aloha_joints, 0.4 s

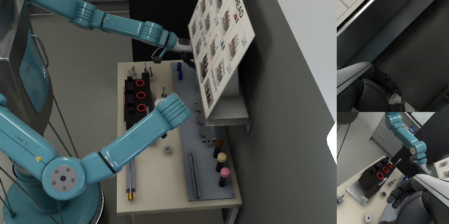R joints 64 39 -47 83 93 -86 -55, 505 -194 218, 0 0 -100, 1 100 0, 36, tips 15 21 124, 24 72 125, 7 72 125. L joints 46 19 -44 78 1 -47 44, 672 149 135, 42 -3 -91, -90 7 -42, 13, tips 16 -31 124, 24 -57 125, 6 -59 125. Torso joints 359. Base. Camera 447 -846 1075, 7 64 -77, 100 -9 2
[0.799, 0.336, -0.762, 1.356, 0.023, -0.816, 0.761, 0.13, 0.016, -0.031, 0.124, 0.024, -0.057, 0.125, 0.006, -0.059, 0.125, 1.109, 0.682, -0.819, 1.452, 1.627, -1.502, -0.963, 0.38, 0.015, 0.021, 0.124, 0.024, 0.072, 0.125, 0.007, 0.072, 0.125, 0.359, 0.000, 0.000, 0.000]

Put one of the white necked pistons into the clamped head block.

[0.771, 0.541, -0.868, 1.708, 0.332, -0.803, 0.575, 0.00, 0.018, -0.048, 0.118, 0.022, -0.048, 0.121, 0.006, -0.050, 0.121, 1.108, 0.682, -0.819, 1.451, 1.626, -1.501, -0.964, 0.38, 0.015, 0.021, 0.124, 0.024, 0.072, 0.125, 0.007, 0.072, 0.124, 0.359, 0.000, 0.000, 0.000]
